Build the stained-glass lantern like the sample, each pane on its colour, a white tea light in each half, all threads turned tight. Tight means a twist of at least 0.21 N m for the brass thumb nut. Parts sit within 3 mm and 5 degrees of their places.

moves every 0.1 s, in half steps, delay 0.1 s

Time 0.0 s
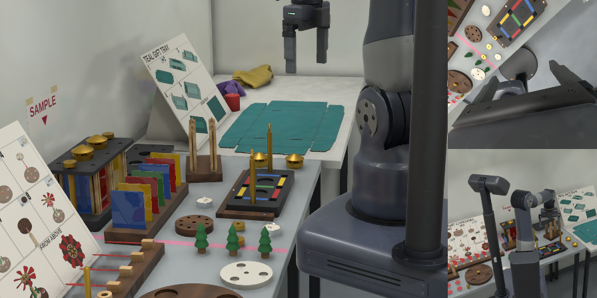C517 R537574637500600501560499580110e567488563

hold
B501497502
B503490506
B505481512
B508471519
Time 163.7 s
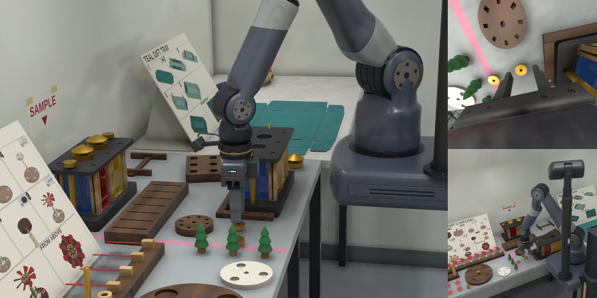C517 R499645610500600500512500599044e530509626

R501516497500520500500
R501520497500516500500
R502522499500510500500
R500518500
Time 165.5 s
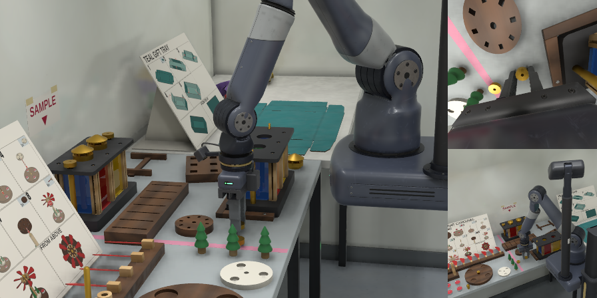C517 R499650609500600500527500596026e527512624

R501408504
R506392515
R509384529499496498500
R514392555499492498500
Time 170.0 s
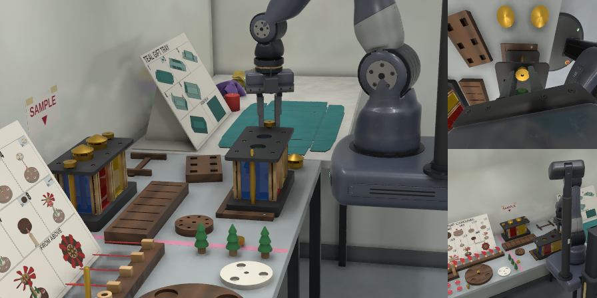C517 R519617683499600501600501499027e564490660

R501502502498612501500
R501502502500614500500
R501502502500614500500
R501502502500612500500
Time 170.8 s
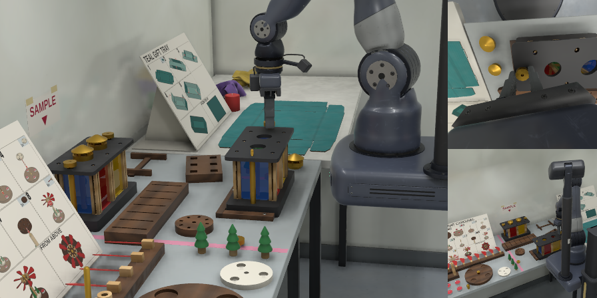C517 R519617683499600501495501400027e565490660

R501502502500516500500
hold
hold
R501500502
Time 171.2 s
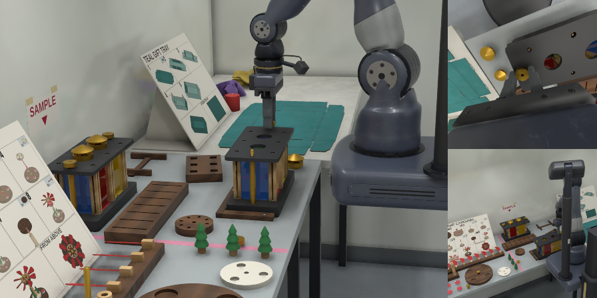C517 R519617683499600501476501403027e564490660

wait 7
R500500500500496500510
R500500500500470500508
R500502500500440500500
R501500502500412500500
R503500501500392500500
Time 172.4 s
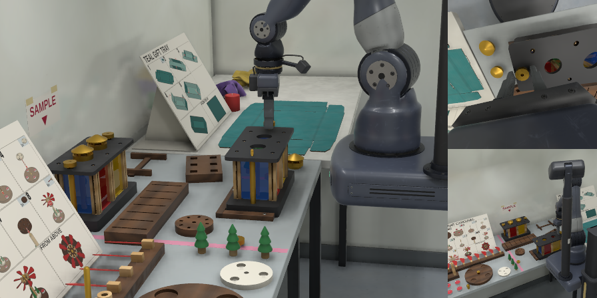C517 R519617683499600501498501400035e564490660

R500500500500382500500
R500500500500382500500
R500498500500380500500
R503498501500382500500
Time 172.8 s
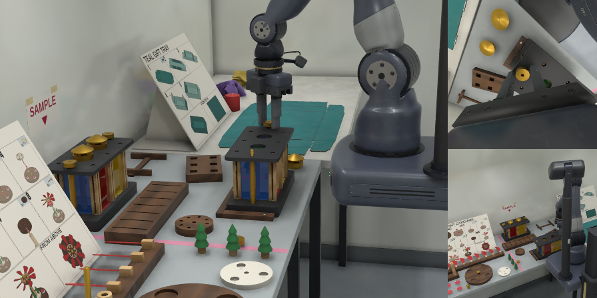C517 R519618683499600500573501432035e564490661

R501500502500380500500
R500500500500382500500
R500500500500384500500
R502500499502380499500
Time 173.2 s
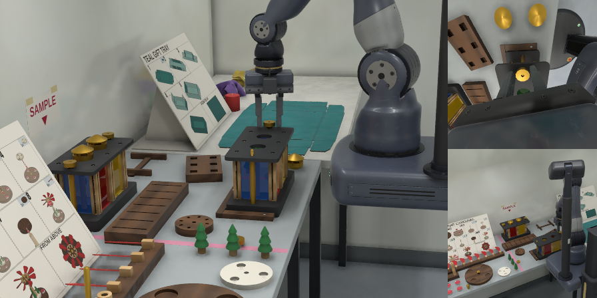C517 R519617683499600500599501513035e564490661

R502500499502380499500
R500500500500382500500
R501500502500384500500
R501500502500384500500
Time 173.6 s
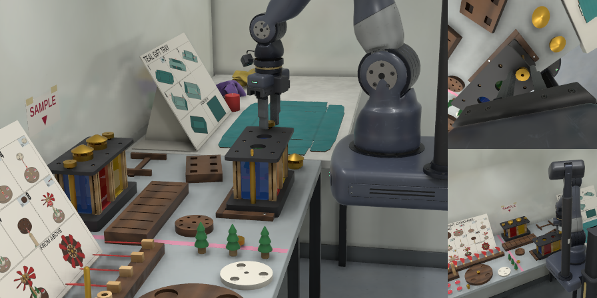C517 R519617683499600501551500586035e564490661

R500498500500382500500
R500498500500380500500
R502500499500382500500
R503500501500382500500
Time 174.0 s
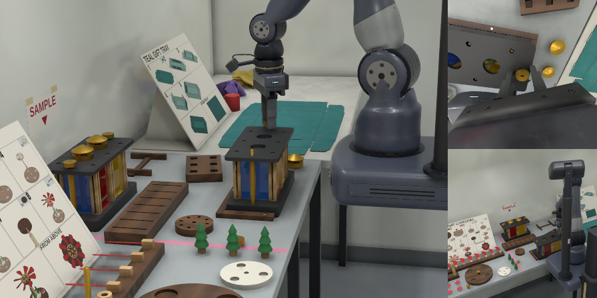C517 R519617683499600500466500594035e564490661

R501500502500382500500
R500500500501380502500
R500500500501380502500
R500498500502382499500
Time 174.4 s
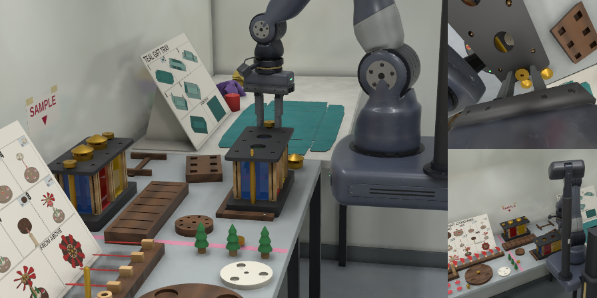C517 R519617683499600500406499533035e564490661

R501498502502380499500
R502500499500384500500
R502500499500402500500
R500500500500424500487
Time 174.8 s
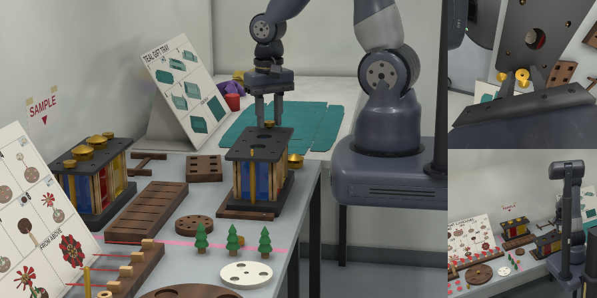C517 R519617683499600500414500449035e564490661

R501500502500460500500
R501500502500492500500
R500500500500528500500
R500500500500558500500
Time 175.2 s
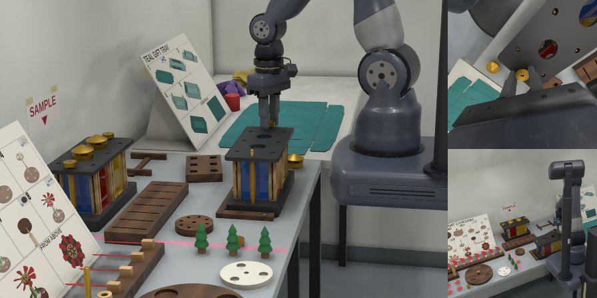C517 R519617683500600500436500423027e564490661

R500500500500586500494
R500500500500608500500
R500500500500618500500
R500500500498620501500
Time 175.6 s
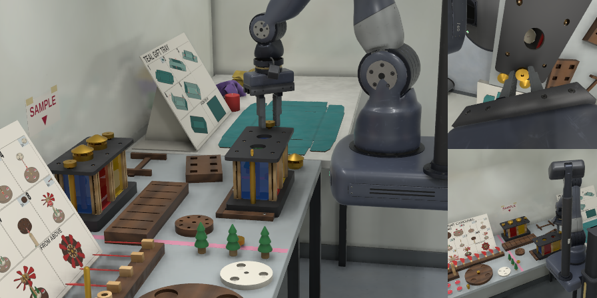C517 R519617683500600500404500472027e564490661

R500500500498616501500
R500500500500620500500
R500500500500618500500
R500500500500620500500
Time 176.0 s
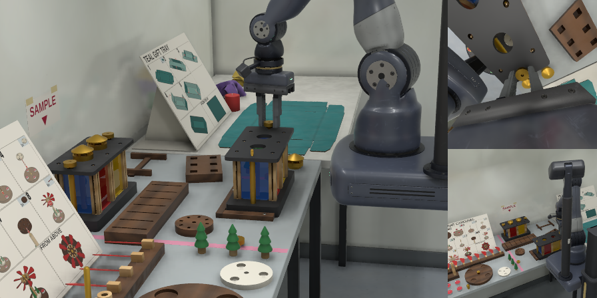C517 R519617683499600500418499557027e564490661

R500500500500620500500
R500500500500618500500
R500500500498620501500
R500500500498618501500
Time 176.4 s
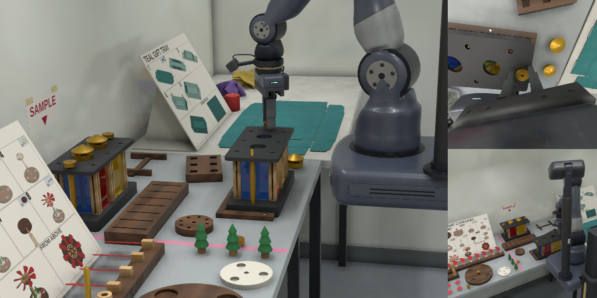C517 R519617683500600501493499600027e564490661

R500500500500620500500
R500500500500618500500
R500500500498616501500
R500500500498618501500
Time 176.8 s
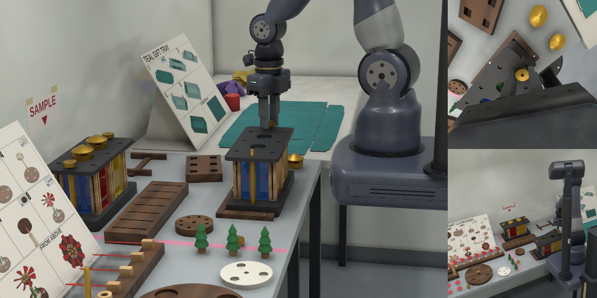C517 R519618683499600501573500568027e564490661

R500500500500618500500
R500500500500616500500
R500500500498618501500
R500500500500618500500
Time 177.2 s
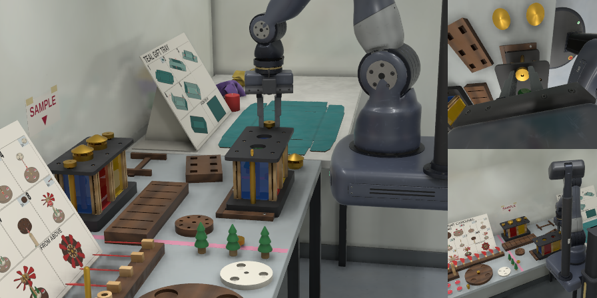C517 R519618683500600500599500487027e564491661

R500500500500620500500
R500500500500618500500
R500500500500618500500
R500500500500616500500
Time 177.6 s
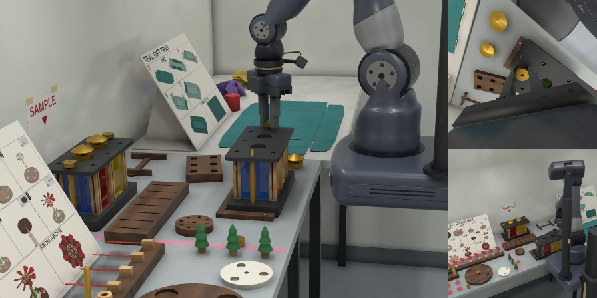C517 R519618683500600500553500415027e564491661

R500500500500600500500
R500500500500578500500
R500500500500542500500
R500500500500514500500
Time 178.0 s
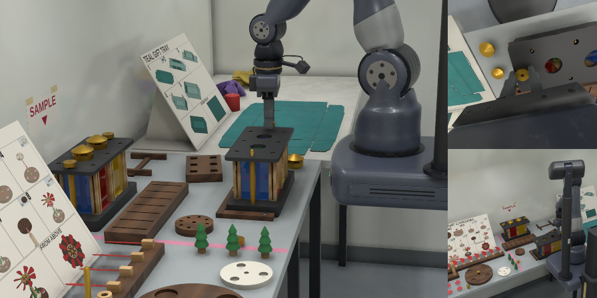C517 R519618683500600500482500402027e564491661

hold
hold
R500500500498470501510
R501500502498438501508
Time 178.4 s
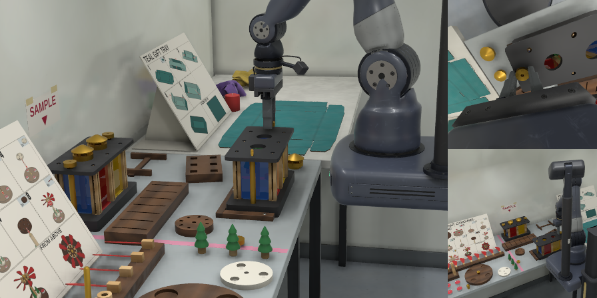C517 R519618683500600501476501403027e564491661

R501500502501410502500
R502500499501392502500
R502500499500382500500
R500498500500382500500
